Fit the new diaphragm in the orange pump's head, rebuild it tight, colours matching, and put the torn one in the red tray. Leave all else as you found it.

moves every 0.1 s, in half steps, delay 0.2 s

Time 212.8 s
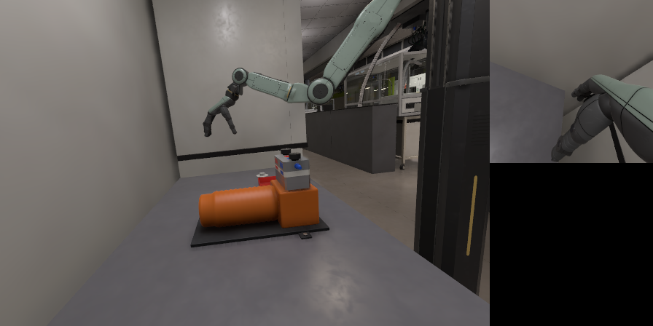C511 R472508510500600500403500526115t519487648i527625649m505626650r484626645e581477481

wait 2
Ri501500500m501500500r500488501
Ri502500500m502500500r500451492
Ri503500500m502500500r502430465
Rm502500500r503440438
Rr504472444
hold
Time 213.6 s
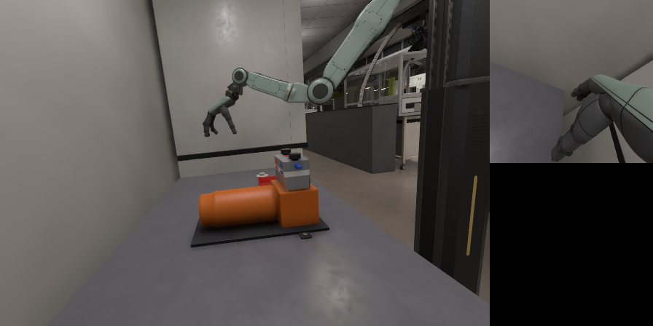C511 R472508510500600500403500526115t519487648i530625649m507626650r484563625e581477481

hold
R501498498
R505484489
R513472472500502500500t500502501i500496501m500498500
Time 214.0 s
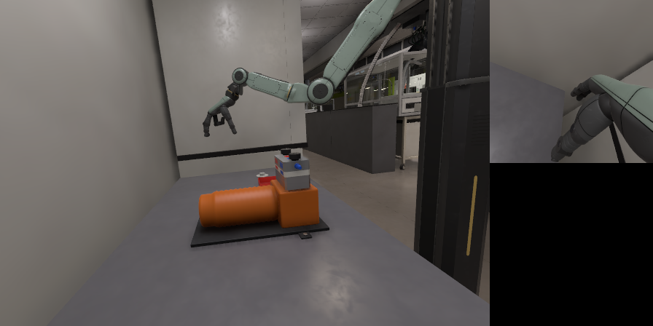C511 R472508510500600500403500526115t519487647i530625649m508626650r487549580e581477481

R524476442500504500500t500505501i500492501m500495500
R536486416500506500500t500508501i500490500m500492500
R542492403501506498500t500510501i500490500m500490500
R543494402499506497500t500510501i500490500m500489500
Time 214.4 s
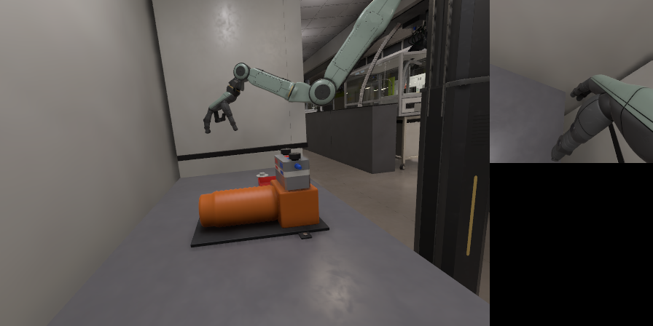C511 R476503501499600500404499528112t519490648i530618650m508622650r487549580e584481475

R543494402498506499500t500507500i500490500m500489500
R543494402498506499500t500505499i500489500m500489500
R543492402499506497500t500503498i500489500m500489500
R541492401499506497500t500506499i500489500m500489500
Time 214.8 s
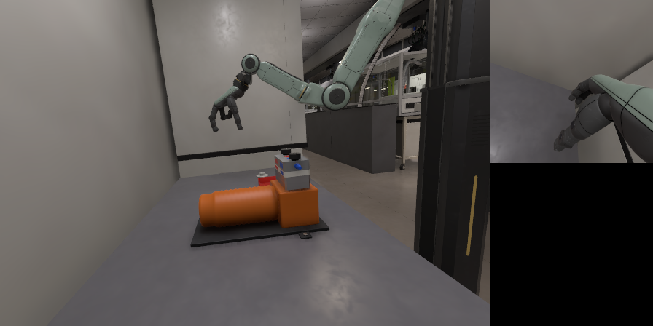C511 R485501479499600500406499533086t520502650i530605650m508609650r487549580e592486465

R542494399499506497500t500508500i500489500m500489500
R542494399498506499500t500510500i500489500m500489500
R542492403500506500500t500511500i500489500m500489500
R542492403501506498500t500511500i500495500m500489500
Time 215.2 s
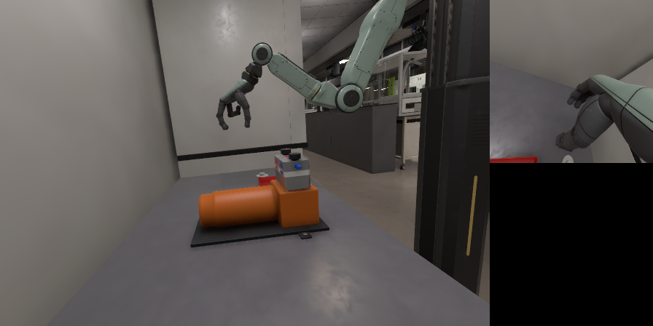C511 R494500457500600500407500538065t520509649i530591650m508595650r487549580e597489456

R543492402499506497500t500511500i500495500m500495500
R541492401498506499500t500511500m500496500
R541492401498506499500t500502500i500499500m500499500
R543492402499504497500t500509498i500494498m500493498r500500498
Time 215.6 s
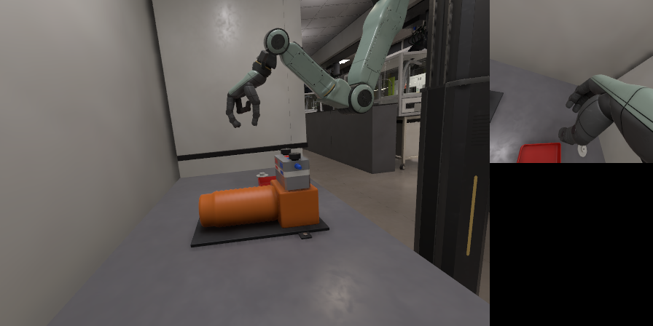C511 R503498435500600500410500543042t520522649i530583650m508584650r487549580e601489448

R542492403499504497500t500501500i501500500m500499500r499500500
R542492403498506499500t500504500
R542492403500506500500t500506500i500499500m500498500r500499500
R541496405500508500500t501518496i499492498m500492497r500500496
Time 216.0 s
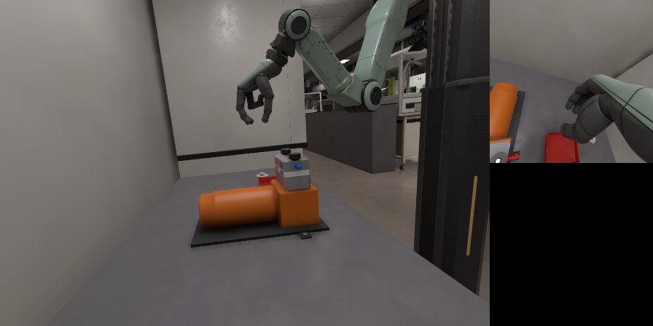C511 R513496413500600500411500546032t520529648i531580649m508580649r486549579e602488438

R535514414498512499500t500501500i500501500m500501500r501500500
R531536428498516499500r500500501
R520546456498516499500t499491502
R508542484498514499500
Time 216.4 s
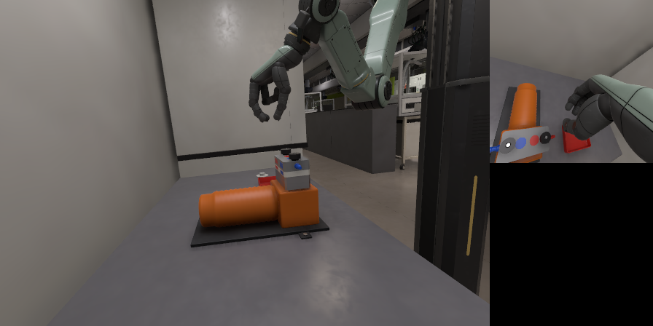C511 R521498393500600500416500554021t520537647i531578649m508578649r487548578e604486429

R501526498498510499500
R500510500
hold
hold
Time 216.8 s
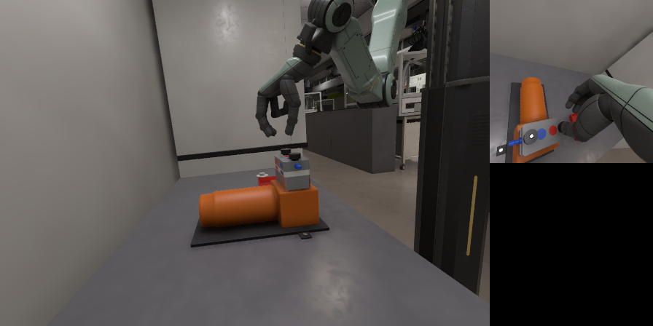C511 R523505389500600500421500561031t519531648i531581650m508581650r486548579e605486428

hold
hold
R508516505501496498500
R518534509501494498500
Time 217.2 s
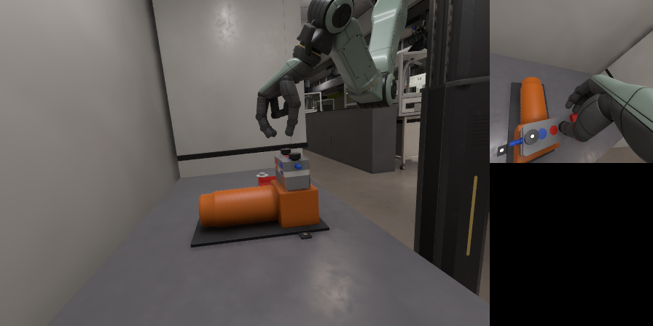C511 R523505389500600499421500561031t519531648i531581650m508581650r486548579e605486428

R520542510500496500500
R514542508500496500500
R507536504
R502526501
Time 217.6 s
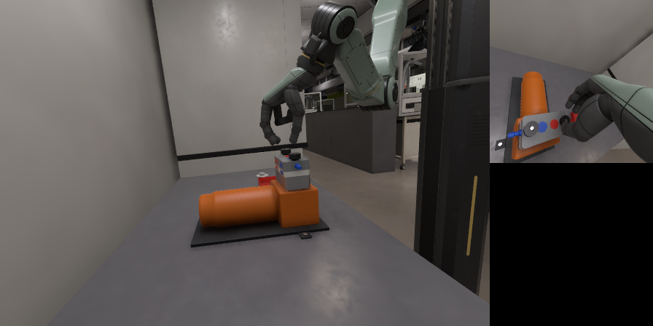C511 R526513390501600500419501559031t519531648i531581650m508582650r486548579e610489432

hold
R500502500
R500500500
Rt500503500i500497500m500497500
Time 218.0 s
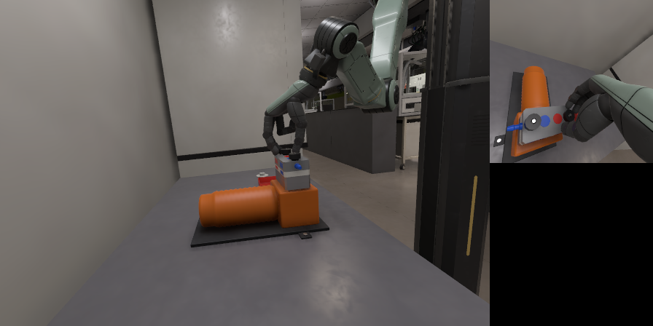C511 R527517391501600500418501558031t519531648i531581650m508582650r486548579e611490433

Rt500505500i500495500m500496500
Rm500496500
Rt500504500i500495500m500496500
Rt500503500i500495500m500496500
Rt500499500i499500500m501500500
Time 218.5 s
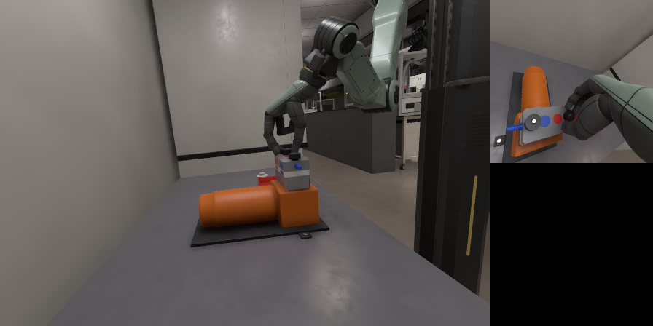C511 R526517391501600500418501558022t520535649i531577650m508577650r486548579e611490433

Rt501508498i499496499m500497499r500500499
Rt502518494i498492497m500493496r500500496
Rt502524492i498488496m499489495
Rr500500496
Rt502523492i499488496m499489496r500500497
Rm500490496r500500497
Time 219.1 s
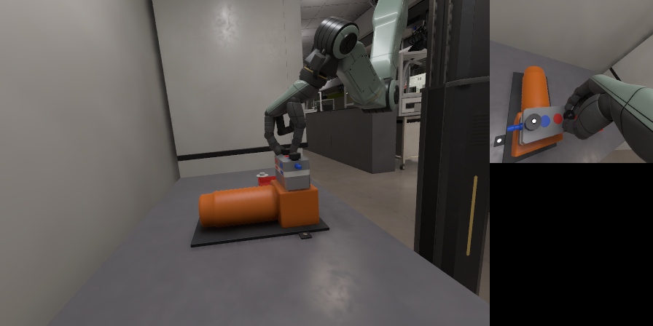C511 R527517391501600500418501558018t519538648i530575650m508575649r486548576e611490433

Rr500501497
Rr500501497
hold
R500500500500498500500r500501497
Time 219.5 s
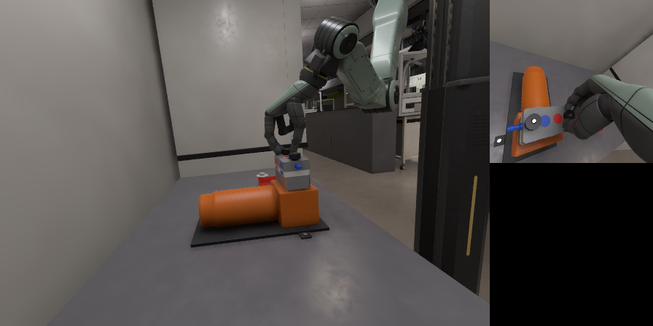C511 R527517391501600500419501558017t519538648i531574650m508575649r486549572e611490433

R500498500500492500500
R500498500500472500500
R500500500500444500500r500502498
R500500500500426500500
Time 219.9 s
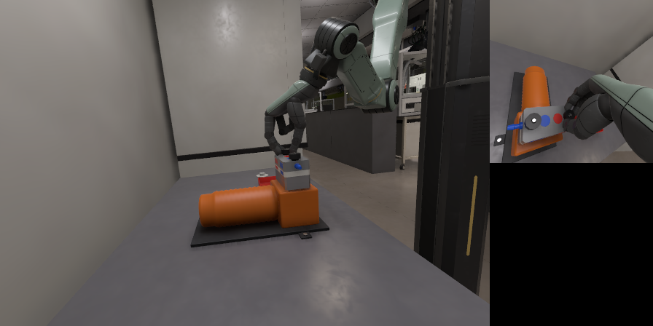C511 R527517391501600500416501553017t519538648i531574649m508575649r486550569e612491435

R500500500499424502500
R499500502497426501500
R499498502498428499500
R500498500500430500500
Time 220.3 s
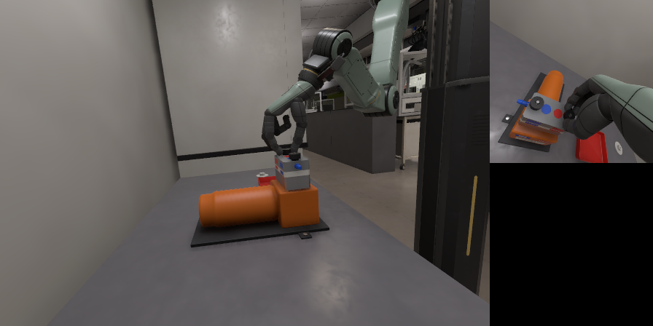C511 R527517391500600501400500502017t519538648i531574649m508575649r486552567e618494445

R500500500499430502500
R500500500499430502500
R500500500500432500500
R500500500499432497500
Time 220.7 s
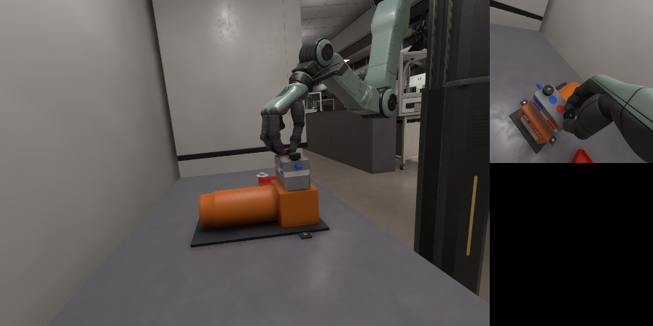C511 R527517391500600501413500450017t519538648i531574649m508575649r486552567e618495450

R500500500499430497500
R500500500500426500500
R500498500500424500500
R500500500500422500500t503523492
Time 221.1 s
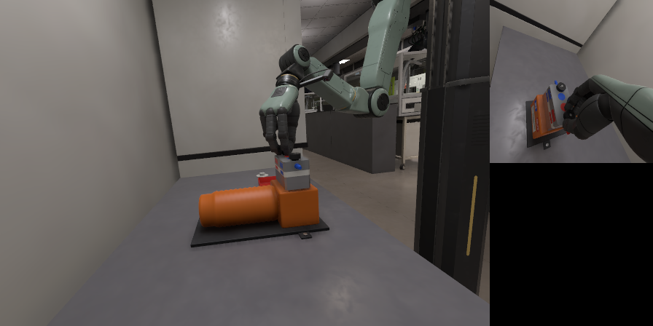C511 R526517391500600501451501413017t519538648i531574649m508575649r486552567e609493450

R500500500500420500500
R500500500501422498500
R500498500501438498500
R500498500501468498500
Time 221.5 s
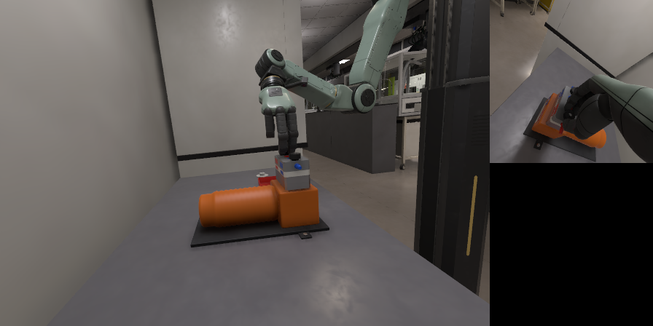C511 R526517391499600500509500400017t520538648i531574649m508575649r486552567e594486447

R502498501500490500500
hold
hold
R501500498501502498500t502513496i498493498m500495498
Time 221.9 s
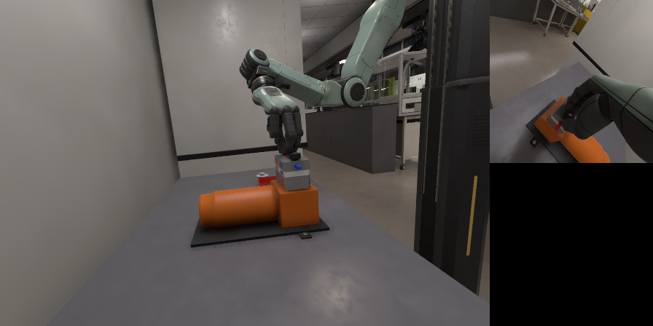C511 R526517391499600500531500405017t520538648i531574649m508575649r486552567e590484445

R503500499500508500500t500501500i500499500m500499500
R502498501500538500500t500499500i500501500m500501500
R502500501500568500500
R502500501500582500500t501500500i500501500m500501500
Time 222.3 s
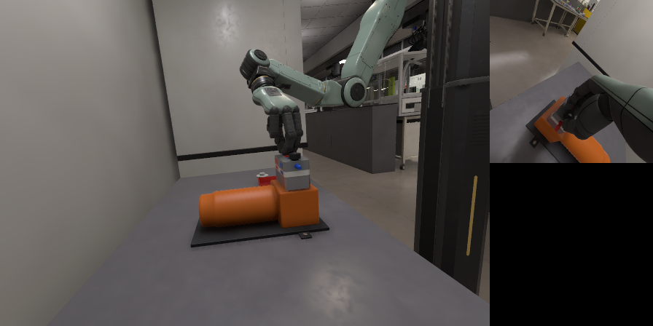C511 R526517391499600500524500403020t519536648i531575650m508575649r486552567e593486446

R502500501500584500500t501500500i500501500
R500500500499580502500i500502500
R500500500501576503500m500500499
R500500500501574503500
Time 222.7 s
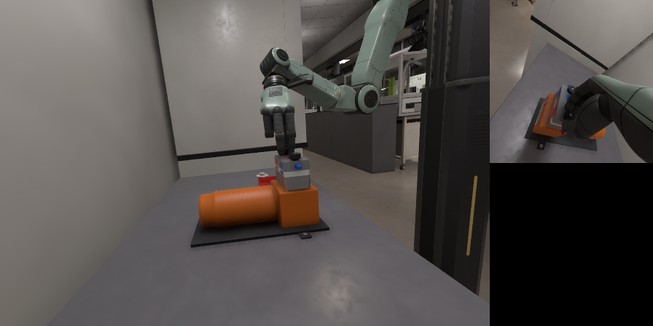C511 R527517391501600501465501406022t520536648i532576650m508578650r486552567e608492450

R501500498499572502500
R501500498500570500500i500499500
R498500499502570501500m500499500
R498500499502570501500m500499500
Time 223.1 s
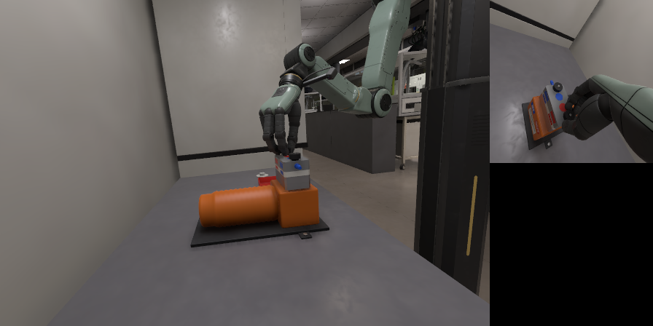C511 R527517391501600500420501439023t520535648i532578650m508578649r486552567e617495450

R501500498502570501500
R501500498502572501500
R498500499502574501500
R498500499502576501500
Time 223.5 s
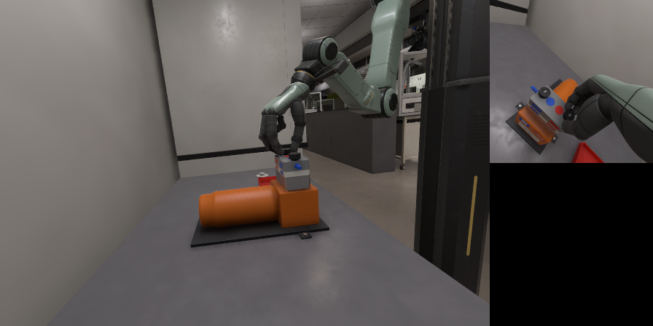C511 R527517391501600500401501489023t520535648i532577650m508577649r486552567e618494445

R498500499502580501500
R499500497501582498500t500499500i499500500m500502501r500499503
R499500497501560498500i499497500m500498501r500497513
R498500499503526499500i499496500m500497501r500497512
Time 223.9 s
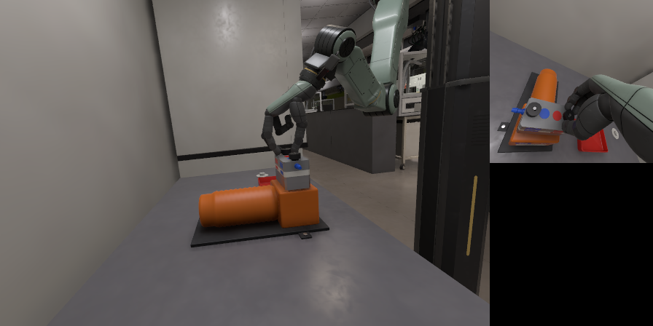C511 R526517391500600499412500547023t519535648i532577650m508577649r486552567e612490435

R499500502503482499500m500495500
R502500501501442498500t501506499i500499499m500498499
R503500502500424500500t501515496i499495498m500495497r500500497
R502500501500420500500t502524493i498490497m499492496
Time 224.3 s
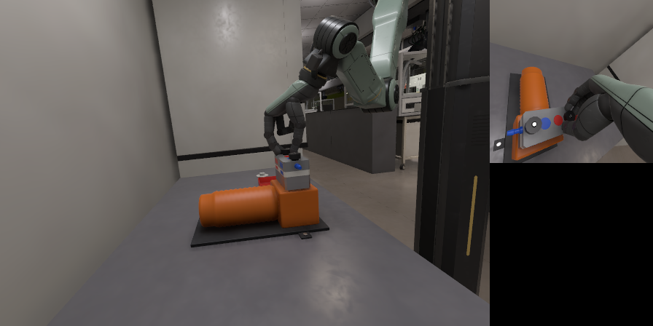C511 R526517391501600501415500552022t520534648i531574650m508575650r486549579e613491436

R500500500500420500500t501523493i498488497m499491496r500500496
R499500502497424501500i498487496m499490496r500500497
R499500502497426501500m500490496r500500497
R499500502500428500500r500500497
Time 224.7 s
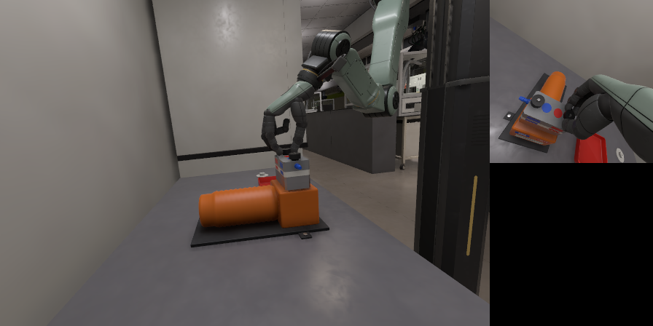C511 R527517391501600501400501495017t521538648i530574650m508574649r486549576e618495446

R499498502500430500500t500522493r500501497
R499498502498430499500
R500500500498430499500r500501497
R501500498500428500500
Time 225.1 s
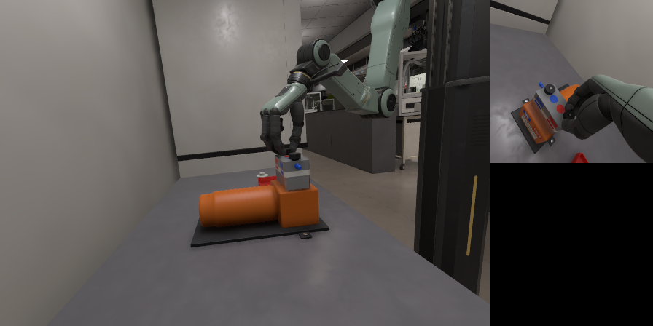C511 R526517391500600501417501444018t523537648i529576650m508573649r486549572e617495450

R500500500500426500500t498522492r500501497
R499500502498424499500
R497500501498422499500
R497500501501418498500
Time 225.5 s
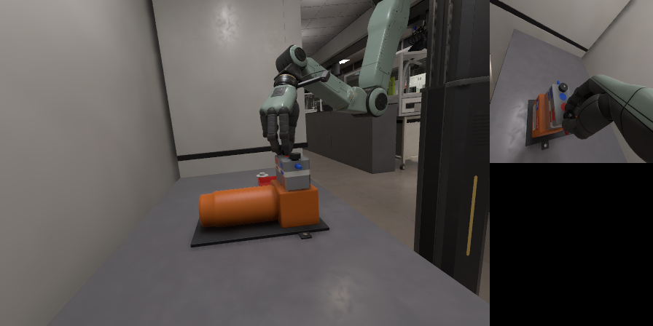C511 R526517391499600501459500409017t520538648i530574650m508574649r486550569e607492450

R497500501501416498500
R498500499500428500500t500515496i499492498m500494498r500501500
R500498500500462500500t500503499i500498499m500498499r500501500
R500498500501500498500t500499500i500501500m500501500r500499500
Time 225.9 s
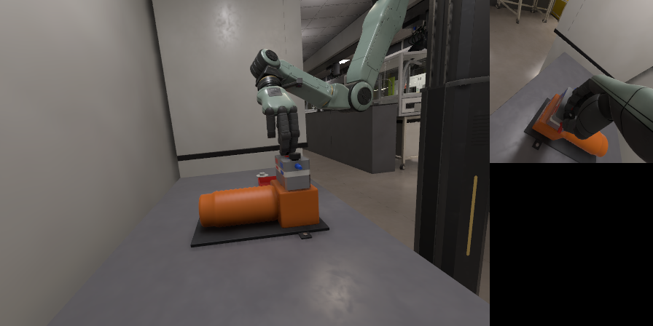C511 R526517391499600500520500402017t520538648i530574650m508574649r486551568e592485446

R500500500503542499500r500499500
R500500500502572501500i499501500m500501500
R502500501500582500500t500499500m500501500
R502500501500584500500i500501500
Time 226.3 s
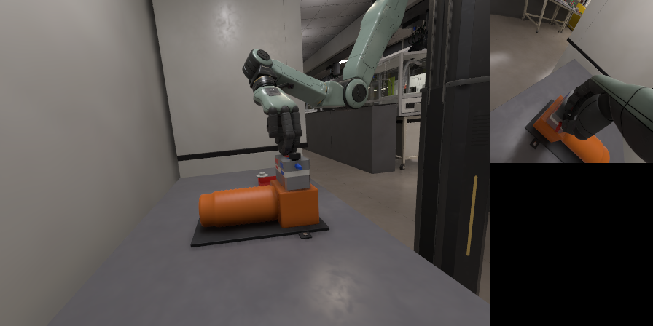C511 R526517391500600501508501400021t519535648i531576650m508576650r486550568e598488448

R500500500499580502500m500501500
R500502500499576502500
R501502498502572501500
R501500498502570501500
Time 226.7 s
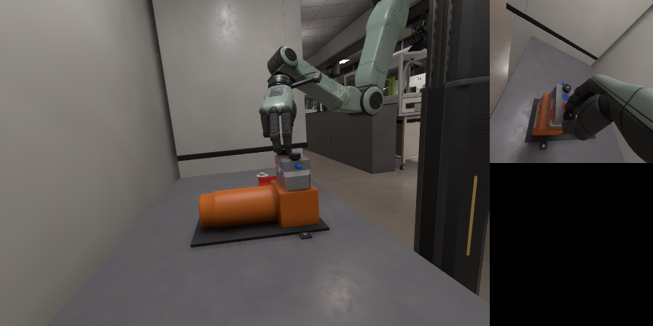C511 R526517391500600500449500414023t519535648i531577650m508577650r486550568e612493450

R501500498502570501500
R501500498502570501500
R500500500502570501500
R500502500502570501500
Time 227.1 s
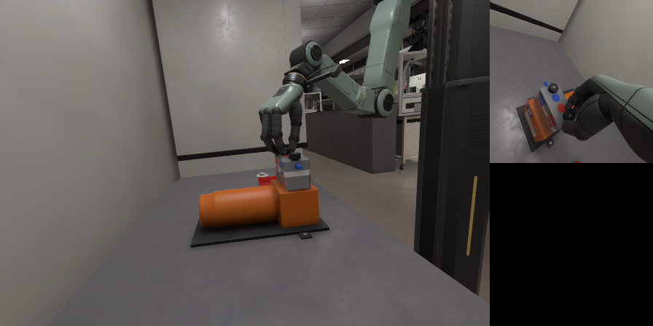C511 R526517391501600500412501453024t519534648i531577650m508577650r486550568e618495449

R501502498502572501500
R501500498502574501500
R501500498500578500500
R499502497501580498500
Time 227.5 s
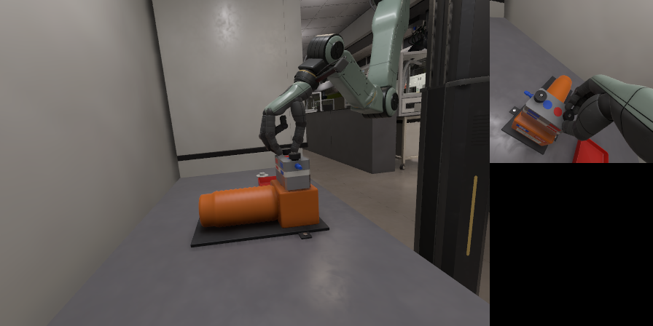C511 R526517391500600500400500506024t519534648i531577650m508577650r486550568e617494443

R498500499503580499500i500499500m500499500r500498510
R500498500503554499500t500504500i500496500m500496500r500498512
R501500498501518498500t500502500i500499500m500499500
R502500501501474498500t501509498i499496499m500496499r500500502
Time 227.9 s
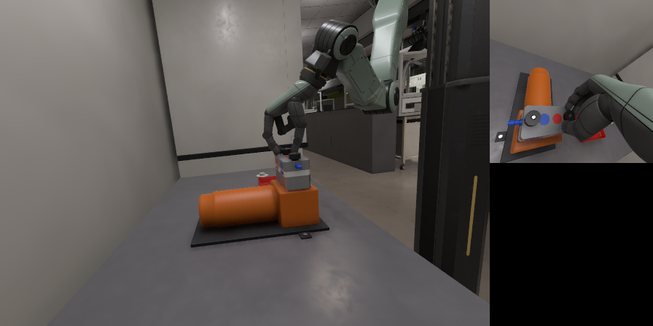C511 R526517391499600499420500560024t519534648i531577650m508577650r487549573e610489433

R501500503501436498500t502518494i499493497m500492496r500500497
R501500503501420498500t502524492i498489496m499489495
R501500503500420500500r500500496
R499500502499422502500i498489497m499490496r500500497
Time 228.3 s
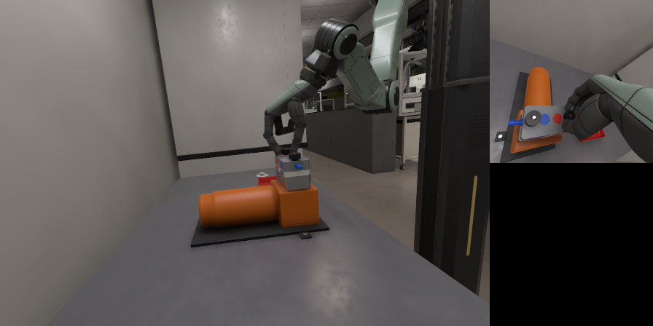C511 R526517391501600500407501536018t521537648i531574649m508575649r486548577e615492440

R499498502499424502500m500490496r500500497
R499498502500426500500i499489497r500501497
R499500502500428500500r500501497
R499500502498430499500
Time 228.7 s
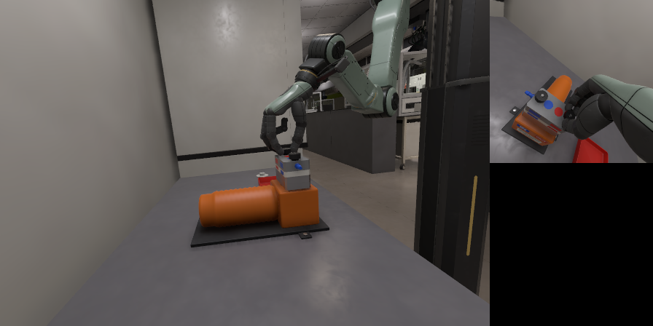C511 R527517391500600501402500479017t521538648i530574650m507574649r486548573e619495448

R499500502498430499500t500522492r500501497
R499500502498430499500
R497500501498428499500
R497500501500426500500t499522493r500501498
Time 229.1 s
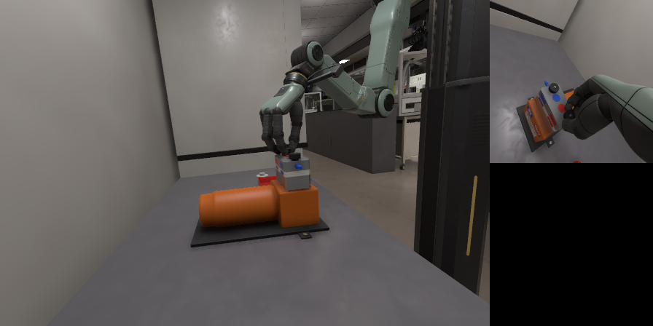C511 R527517391500600501427501432017t521538648i531574650m508574649r486550570e615494450

R497500501500422500500
R497500501498418499500
R497500501499416497500
R497500501501416498500
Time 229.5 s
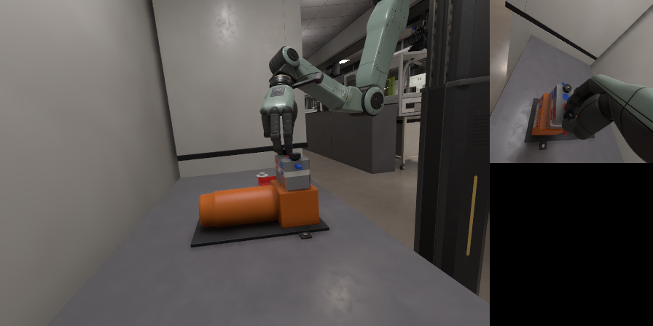C511 R526517391499600501476500403017t520538648i531574650m508574649r486551567e602490449

R497498501500432500500
R497498501498464499500
hold
hold
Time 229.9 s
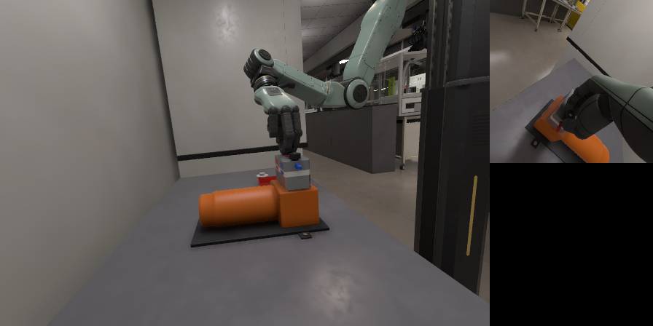C511 R526517391499600500529500404017t520538648i531574650m508575649r486551567e591484445

hold
R498500499t499512496i499494498m500494498
R498500499500508500500t500501500i500499500m500499500
R500500500502538501500t500499500i500501500m500501500
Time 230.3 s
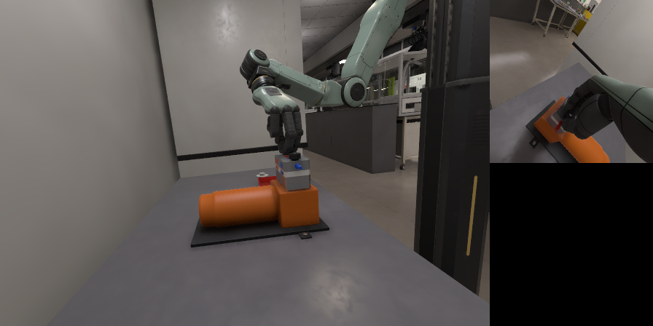C511 R526517391500600500530500405017t520538648i531574650m508575649r486551567e590484445

R500500500502568501500
R500500500500580500500t500500499i500501500m500501500
R500500500500582500500t500499500
R500500500500580500500i500501500m500501500
